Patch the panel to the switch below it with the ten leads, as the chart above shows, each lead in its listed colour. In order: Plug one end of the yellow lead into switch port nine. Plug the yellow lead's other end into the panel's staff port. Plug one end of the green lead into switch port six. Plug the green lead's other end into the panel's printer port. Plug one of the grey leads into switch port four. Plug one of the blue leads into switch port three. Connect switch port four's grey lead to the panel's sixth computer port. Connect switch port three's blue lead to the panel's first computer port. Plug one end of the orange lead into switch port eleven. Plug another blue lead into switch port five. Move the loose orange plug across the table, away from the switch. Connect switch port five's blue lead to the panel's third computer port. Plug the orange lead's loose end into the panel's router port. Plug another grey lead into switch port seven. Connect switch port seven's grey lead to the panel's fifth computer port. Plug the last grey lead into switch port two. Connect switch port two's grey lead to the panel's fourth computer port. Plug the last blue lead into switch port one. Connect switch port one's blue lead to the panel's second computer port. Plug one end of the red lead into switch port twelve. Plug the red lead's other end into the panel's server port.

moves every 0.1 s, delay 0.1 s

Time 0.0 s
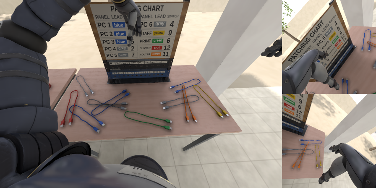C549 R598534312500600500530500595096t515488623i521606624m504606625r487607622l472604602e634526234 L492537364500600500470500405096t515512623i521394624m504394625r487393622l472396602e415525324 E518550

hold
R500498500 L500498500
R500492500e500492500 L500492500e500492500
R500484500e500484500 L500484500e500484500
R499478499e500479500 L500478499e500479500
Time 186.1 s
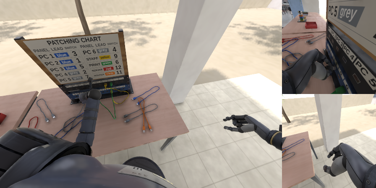C549 R611615301442577528543500590016t515525624i515569626m506543574r490540566l478539560e608610195 L397642367485577562597499524003t509466624i517442626m507455563r489457556l478458551e430629266 E518550

hold
hold
hold
Lt508487496
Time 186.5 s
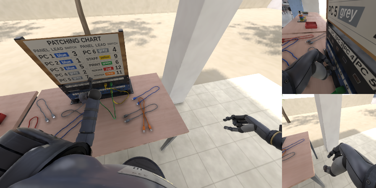C549 R611615301442577528543500590016t515525624i515569626m506543574r490540566l478539560e608610195 L397642367485577562597499524003t509466624i517442626m507455563r489457556l478458551e430629266 E518550

hold
hold
hold
hold
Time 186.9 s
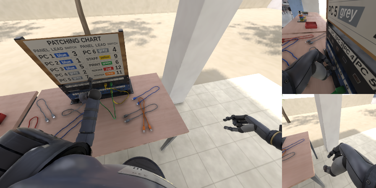C549 R611615301442577528543500590016t515525624i515569626m506543574r490540566l478539560e608610195 L397642367485577562597499524003t509466624i517442626m507455563r489457556l478458551e430629266 E518550

hold
hold
hold
hold
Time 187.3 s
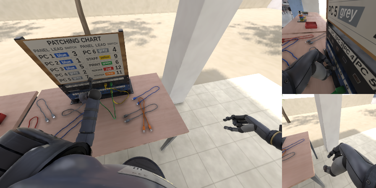C549 R611615301442577528543500590016t515525624i515569626m506543574r490540566l478539560e608610195 L397642367485577562597499524003t509466624i517442626m507455563r489457556l478458551e430629266 E518550

Lt509487497
hold
hold
hold
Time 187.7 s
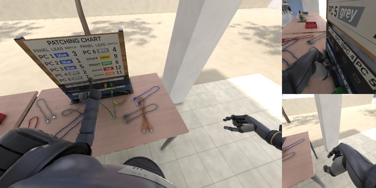C549 R611615301442577528543500590016t515525624i515569626m506543574r490540566l478539560e608610195 L397642367485577562597499524004t511467624i517442626m507455563r489457556l478458551e430629266 E518550

hold
hold
hold
hold
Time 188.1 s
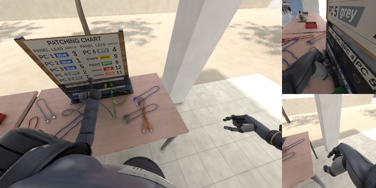C549 R611615301442577528543500590016t515525624i515569626m506543574r490540566l478539560e608610195 L397642367485577562597499524004t512467624i517442626m507455563r489457556l478458551e430629266 E518550

hold
hold
hold
hold
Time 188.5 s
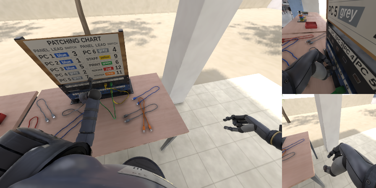C549 R611615301442577528543500590016t515525624i515569626m506543574r490540566l478539560e608610195 L397642367485577562597499524004t512467624i517442626m507455563r489457556l478458551e430629266 E518550

hold
L502500499
L502500495
L502500496t505486496
hold
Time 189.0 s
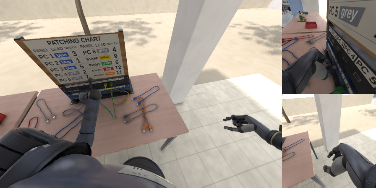C549 R611615301442577528543500590016t515525624i515569626m506543574r490540566l478539560e608610195 L397642365485577563597499524004t514468625i517442626m507455563r489457556l478458551e431629264 E518550

L500500499t501485495i501514495
hold
hold
hold
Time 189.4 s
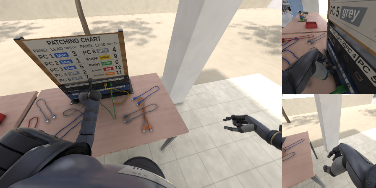C549 R611615301442577528543500590016t515525624i515569626m506543574r490540566l478539560e608610195 L398642365485577562597499524004t513468624i516442626m507455563r489457556l478458551e431629264 E518550

hold
hold
L500500499499496500500
L501500499498491500500
L501500499498490500500t502486496i503516495
